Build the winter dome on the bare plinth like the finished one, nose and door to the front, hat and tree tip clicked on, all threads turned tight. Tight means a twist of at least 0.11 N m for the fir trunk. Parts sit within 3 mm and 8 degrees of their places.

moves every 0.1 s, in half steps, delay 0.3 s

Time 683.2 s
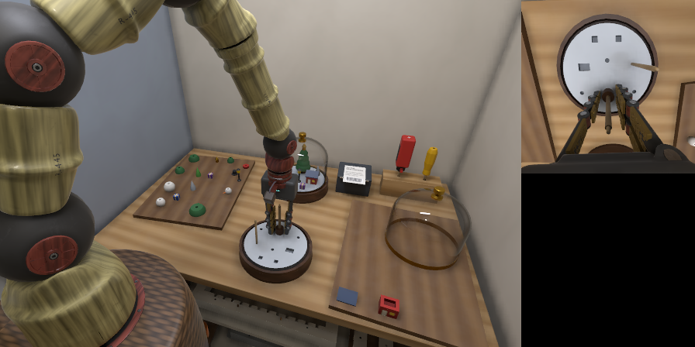C533 R509649408500600501402500522032e470491368

R497498499500380500500
R499498498500380500500
R499496498500380500500
R498496501500382500500
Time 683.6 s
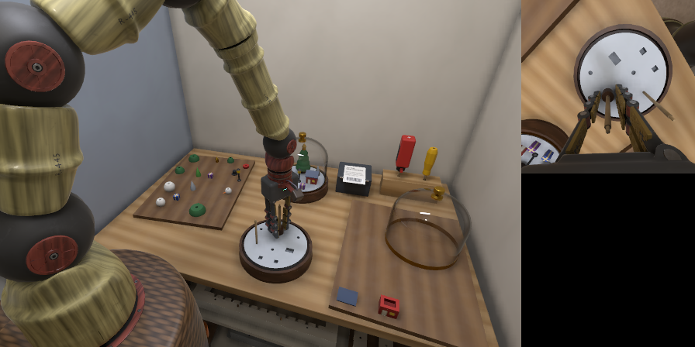C533 R509648408500600500421500438032e470491368

R497496499500382500500
R497496499500388500489
R497496499502428499500
hold
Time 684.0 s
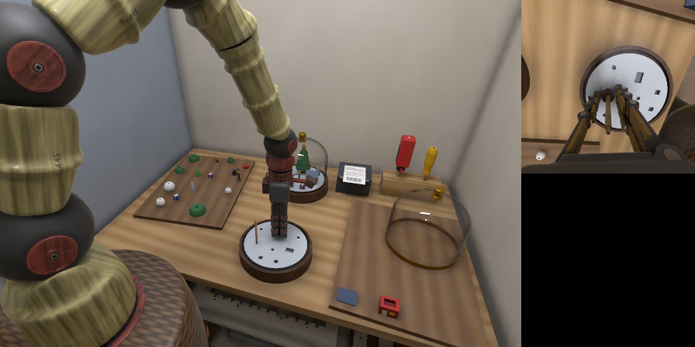C533 R509649408500600500498500400032e470491368

hold
R497496499500500500500
hold
hold
